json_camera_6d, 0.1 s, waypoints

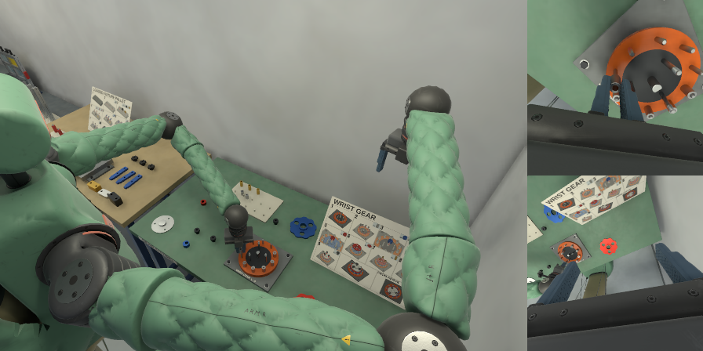R 361 5 801, 3 74 67, 69 47 -55, 110. L -94 306 1262, 3 74 67, 100 -6 3, 15. Base. Camera 1159, -3 -74 -67
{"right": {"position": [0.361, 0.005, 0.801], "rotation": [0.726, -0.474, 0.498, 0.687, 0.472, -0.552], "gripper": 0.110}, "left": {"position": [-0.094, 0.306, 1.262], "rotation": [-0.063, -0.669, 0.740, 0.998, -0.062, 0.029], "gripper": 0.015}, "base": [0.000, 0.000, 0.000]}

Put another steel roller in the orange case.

{"right": {"position": [0.361, 0.005, 0.802], "rotation": [0.726, -0.475, 0.497, 0.687, 0.472, -0.553], "gripper": 0.110}, "left": {"position": [-0.094, 0.318, 1.272], "rotation": [-0.055, -0.670, 0.741, 0.998, -0.058, 0.021], "gripper": 0.000}, "base": [0.000, 0.000, 0.001]}
